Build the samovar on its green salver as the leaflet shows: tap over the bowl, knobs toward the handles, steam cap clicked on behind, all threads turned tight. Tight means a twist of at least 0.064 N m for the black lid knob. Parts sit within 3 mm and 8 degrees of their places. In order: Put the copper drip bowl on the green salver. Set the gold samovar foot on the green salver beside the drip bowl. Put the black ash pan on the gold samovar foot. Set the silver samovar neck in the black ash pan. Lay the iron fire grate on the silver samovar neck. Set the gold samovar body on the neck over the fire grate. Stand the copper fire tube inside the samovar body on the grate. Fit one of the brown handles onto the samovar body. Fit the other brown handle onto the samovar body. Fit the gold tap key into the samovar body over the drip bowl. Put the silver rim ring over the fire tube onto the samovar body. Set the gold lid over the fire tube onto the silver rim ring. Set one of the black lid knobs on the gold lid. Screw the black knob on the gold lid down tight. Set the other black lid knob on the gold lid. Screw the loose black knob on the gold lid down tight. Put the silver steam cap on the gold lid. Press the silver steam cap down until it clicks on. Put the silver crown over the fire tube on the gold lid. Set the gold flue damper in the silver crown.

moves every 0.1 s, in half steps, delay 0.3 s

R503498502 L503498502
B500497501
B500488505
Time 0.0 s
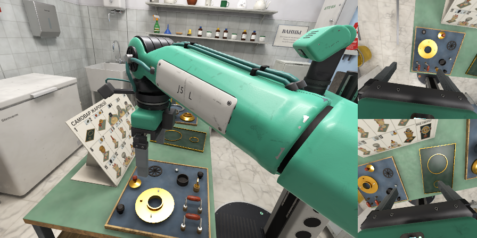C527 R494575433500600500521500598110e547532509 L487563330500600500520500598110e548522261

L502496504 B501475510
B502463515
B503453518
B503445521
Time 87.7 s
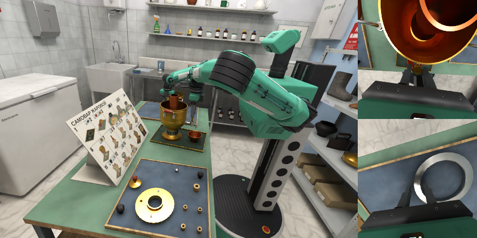C527 R484627569500600500598500478034e565551609 L525593458500600503524497597030e536518366

R503504500 L501510498
L501508498
R501498498 L502508497
L502508497
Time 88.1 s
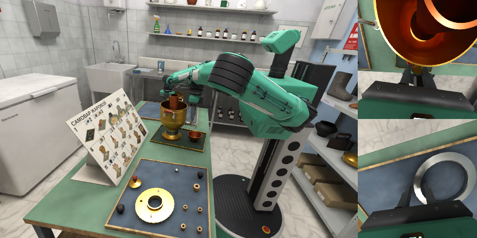C527 R484629568499600500598501478034e565551609 L525595458501600503524497597030e535519366

L502508497
L501506498
L501504498
L501504498
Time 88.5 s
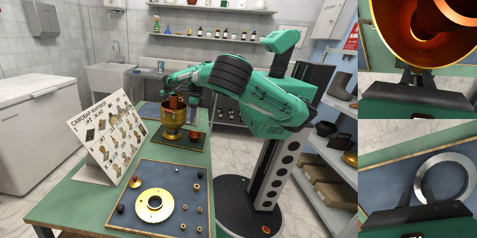C527 R484629568499600500598500478034e565551609 L525597458500600503524497597030e535520366

hold
hold
hold
hold
R501498496
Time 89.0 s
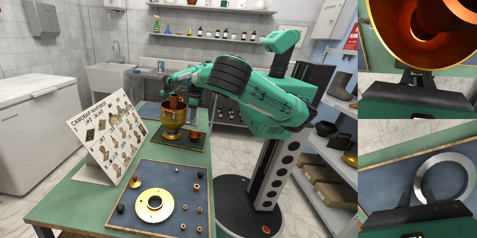C527 R484629568499600500598501478034e565551609 L525598458501600503524497597030e534521367

hold
hold
hold
L501498498
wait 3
R503496500500502500466 L501498498500500500540
L501498498500500500540
L503500500500500500534
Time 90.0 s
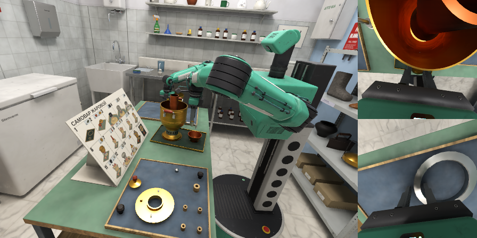C527 R484629568499600500598500478034e565552609 L525598458501600503524497597030e534521367

L504500498
hold
hold
R502490497 L501492498
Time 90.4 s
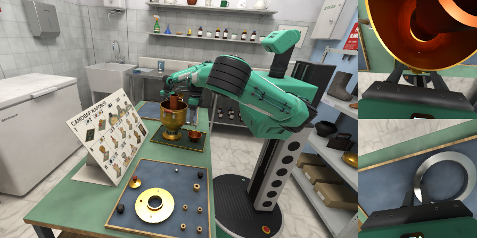C527 R484629568500600500597500477018e565551609 L525599459501600503524497597072e534521367

R500474497500498500500 L503474500
R500450497 L503452500
R501422498 L502426494
R502404497 L497410483502498501500e526466481
R502398494 L489412460500494500500e535468466
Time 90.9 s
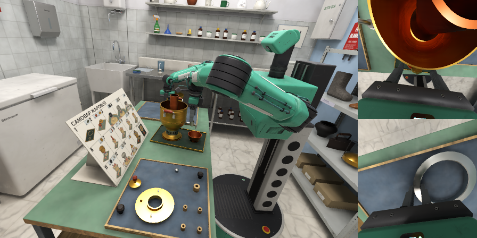C527 R483627568499600500598501478018e565551609 L525596458501600503524497597072e535520367

R502396484 L481434434500488500500
R501396468e487462483 L473470414500486500500
R500400448e479456475 L470502402500484500500
R501412430 L467524392497482500500
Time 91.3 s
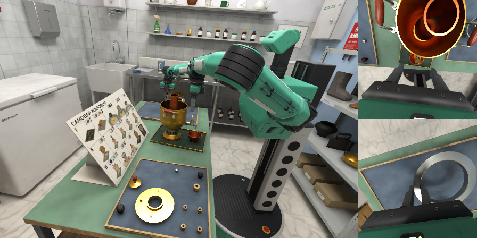C527 R483609568499600500598501478018e567545609 L524580455501600503522497598072e540513362

R502426415 L467534388497480500500
R500438401 L466536387499480502500e541538429
R501446390 L466538387500480500500e543536433
R501446382 L466538387498482499500e542538439
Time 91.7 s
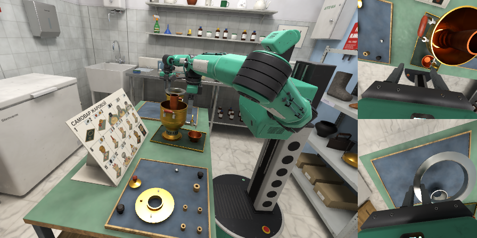C527 R483591560499600500598501478018e564537605 L518577438500600503512497599072e548517346

R500446380 L467538385497482500500e541540446
R499446381 L466536387497480500500e541538450
R501446382 L465534388499480502500e539538456
R501444382498502499500 L465534388499480502500e536532464
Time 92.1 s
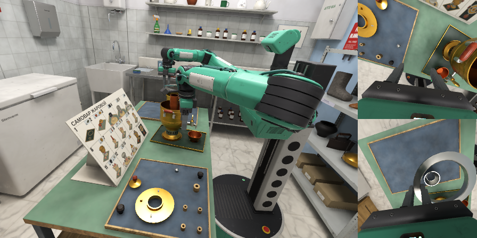C527 R483579539499600500598501478018e555529595 L509585415500600503497497600072e557525331

R501448382 L466536387497480500500
R501446382 L465536388497482500500
R503450386e468466403 L465536391497482500500
R502456395 L467534395499482502500
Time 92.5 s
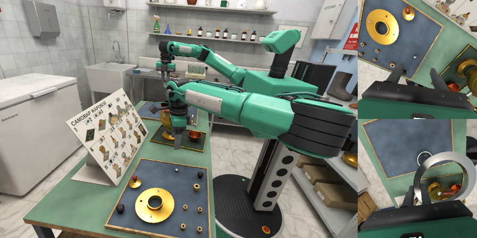C527 R482566511500600500597500477018e545521579 L500594388500600502481498598072e567533321

R503470404 L470534405499482502500
R503496411 L475542418498486499500e500514497
R501528424 L480552436498488499500
R501560451 L486564455499492502500
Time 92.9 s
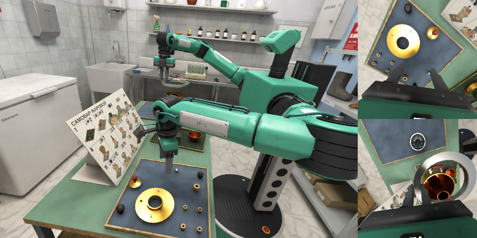C527 R481556486500600500597500477018e538514559 L492602364500600501468499595072e572540315

R502578477 L493566473499494502500
R503578492 L498548489
R504564501 L500526500
R505546504500500500500
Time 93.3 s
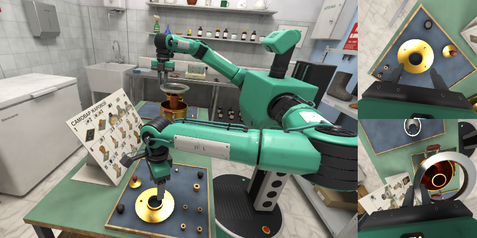C527 R481559470500600500597500477018e533516547 L487612350500600501460499592072e573544314

R503528502
R503512502
L503498502
hold
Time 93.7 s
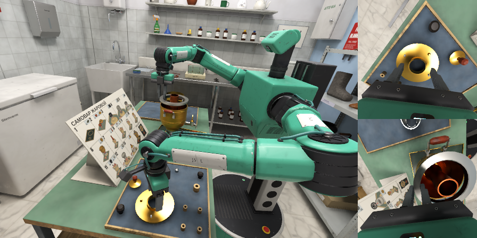C527 R481575468499600500597500477018e531522548 L486622347500600501459499591072e572547314

hold
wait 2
R502496504
R504496505
hold
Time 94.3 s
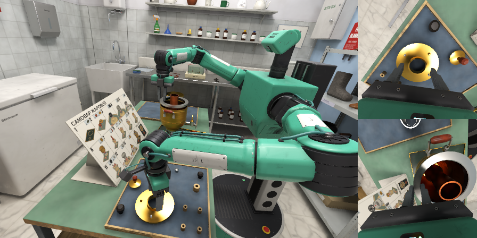C527 R481578468499600500597501477018e530523548 L486622348500600501459499591072e572547314

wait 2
L502498501
R502500501e501498496 L502502501
R502504501 L502506501
R503506502 L503508502
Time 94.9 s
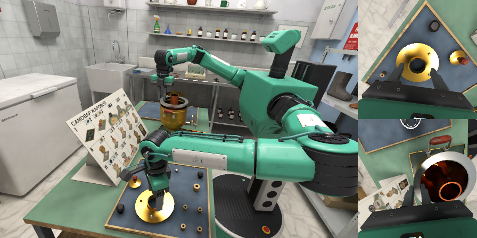C527 R481578469499600500597501477018e530523548 L486622348500600501459499591072e572547314

R503508502500500497500 L502508504
R503506502 L502508504
R503506502 L502508501
R503504502 L502508501
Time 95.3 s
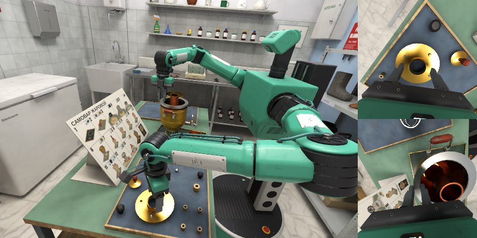C527 R481579469499600500597501477018e531523548 L486624348500600501459499591072e572547314

R503504502 L502506501
R503502502 L502506501
R502502501 L503506502
R502502501
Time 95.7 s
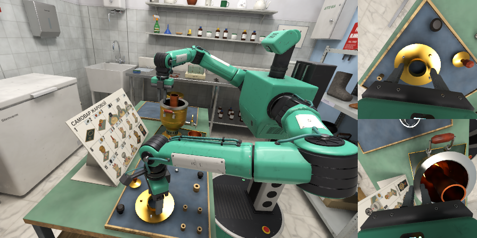C527 R481581469500600500597500477018e530524548 L486626348500600501459499591072e571548314

R503502502
L502496501
hold
hold
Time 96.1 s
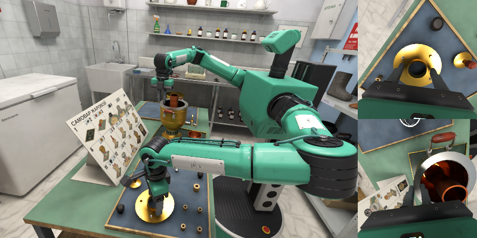C527 R481582469500600500597500477018e530524548 L486627348500600501459499591072e571549314

hold
hold
R503498502
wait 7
R503498502500500500510 L502498501500500500460
R503498502500500500509 L502498501500500500460
L503498502500500500460
L503496502499500502490
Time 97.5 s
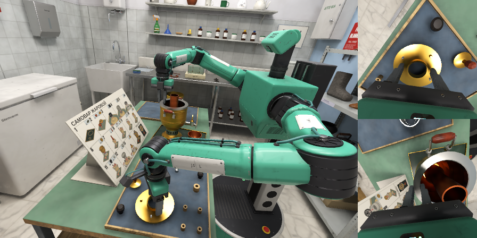C527 R481582469500600500597500477018e530524548 L486627348500600501459499591072e571549314

R502496501 L503494502500500500490
R502480504 L502480504500500500490
R504458508 L499460504
R509438529 L502428514
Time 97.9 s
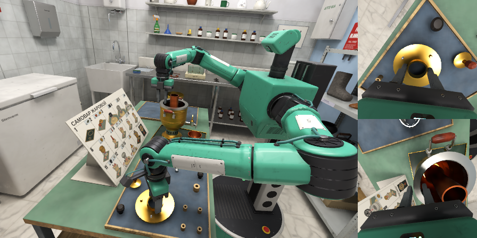C527 R481582469500600500597500477027e530524548 L486627348499600501459499591055e571549314

R517428554 L505404528
R525454582 L505398548500502500500e492462511
R529492600 L506406563
R531522614 L507420579
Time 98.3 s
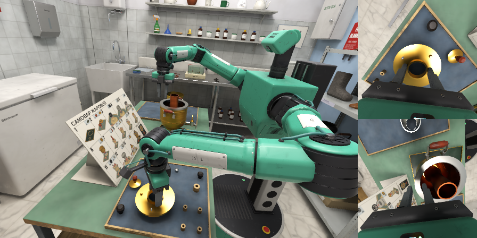C527 R481575471500600500597500477027e532521550 L486620348500600501459499591055e572547314

R534532618e540518598 L509432590500502500500
R534536611 L511438601500504500500
R532536602 L512438610500504500500e456462540
R529544593 L510438613e454456546
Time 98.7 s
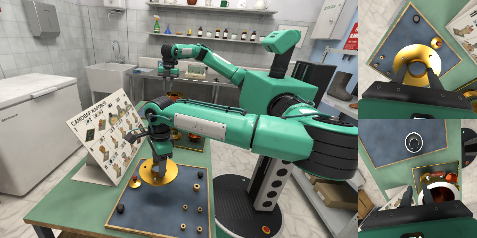C527 R488572493500600500597500477027e539521568 L488599363500600501460499591055e570540317

R525554582500498500500 L511438614500502500500e453454552
R519566566 L511438614500504500500e453456555
R517580552 L510438613e451460561
R513586534 L510438613500504500500e453458565
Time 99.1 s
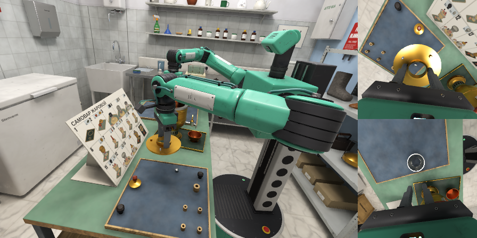C527 R494581514500600500597500477027e549526587 L490587386500600500462500592055e563532324

R507586517 L511438611e454458571
R504578505 L511438611502504501500e459458574
R503570502 L511438611e461460578
R503552500 L513436613500504500500e464460585
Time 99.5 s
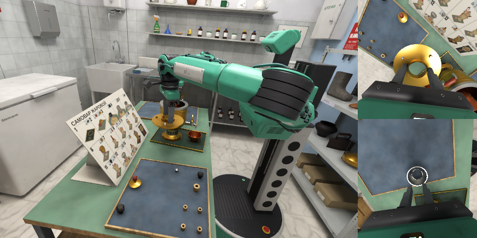C527 R497598524500600499598500478027e555534597 L493574410500600500464500593055e553522336

R503536500 L514438611e466462589
R503520500 L511440609500504500500e472464591
L510444603e476468588
L512458597502502501500e478476585
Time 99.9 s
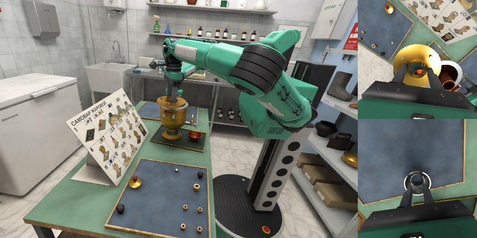C527 R497612524500600500598500478027e553540597 L495562434500600500467500594055e546513353

L511478591502502501500e480486579
L507514572e478502561
L505548548500502500500e476518537
L505554521e481522516
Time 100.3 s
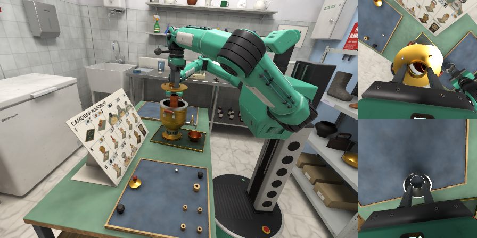C527 R497614524500600500598500478027e553541597 L497553454500600500468500595055e541506371

L504538505
L504516498
hold
hold
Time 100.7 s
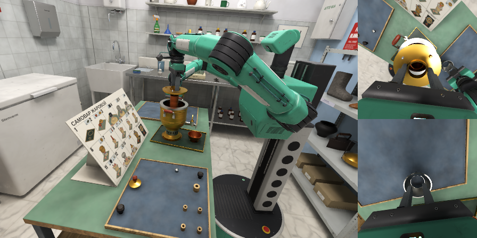C527 R497614524500600499598500478027e553541597 L498561466500600500469500595055e537507380

hold
hold
hold
R502498497
R502498494 L504496495
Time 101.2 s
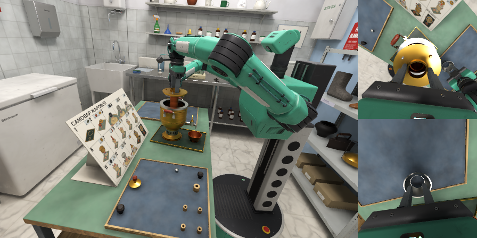C527 R497614524500600499598500478027e553541597 L498563466500600500469500595055e537508380

hold
hold
L502498497
hold
hold
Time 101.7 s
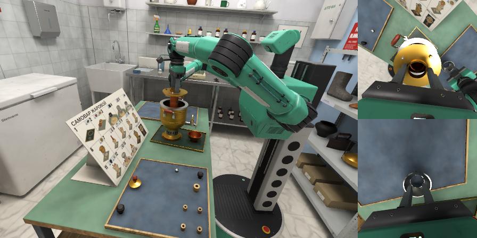C527 R497614524500600499598500478027e553541597 L498562465500600500469500595055e537508380

L501500498
L501506498502500501500
L501508498
L502508497
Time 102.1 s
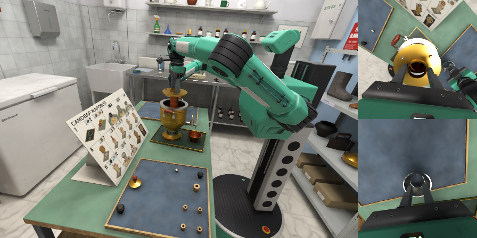C527 R497614524500600499598500478027e553541597 L498563465500600500469500595055e537508380

L502508497
L502508497
L501508498
L503508500
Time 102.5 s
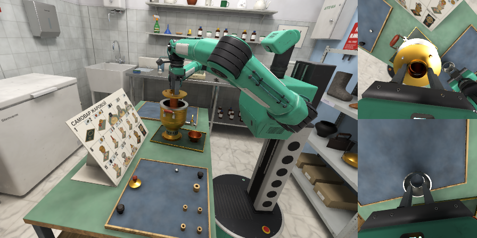C527 R497614524500600499598500478027e553541597 L498565465500600501469499595055e536509379

L504508498
L504508498
L502508497
L501508498
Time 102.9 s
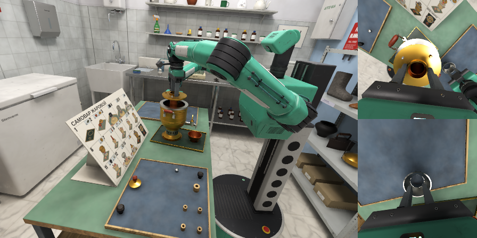C527 R497614524500600499598500478027e553541597 L498568465500600501469499595055e536511379

L501508498
L503508500
L504508498
L504506498
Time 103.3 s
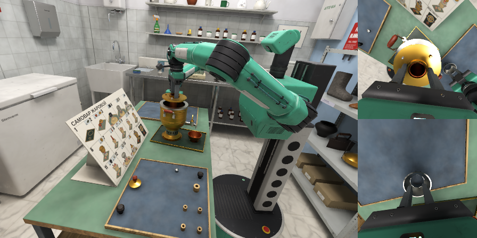C527 R497614524500600499598500478027e553541597 L498570465500600501469499595055e535512379

L502506497e498500503
L501508498
L503508500
L504510498
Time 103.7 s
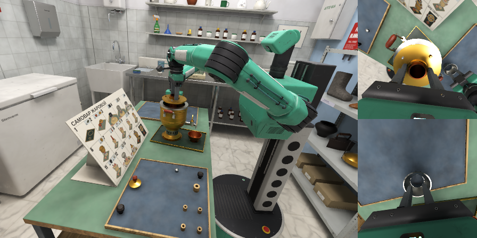C527 R497614524500600499598500478027e553541597 L498572465500600501469499595055e535513378

L502508497
L502508497
L501508498
L501506498
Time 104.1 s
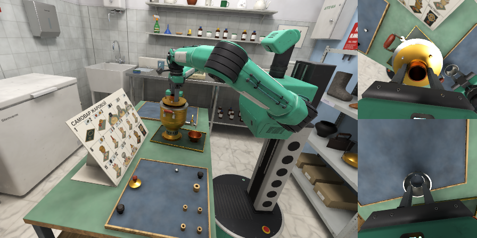C527 R497614524500600499598500478027e552541597 L498575465500600501469499595055e534513378

L503504500
L504504498
L502504497
L502502497
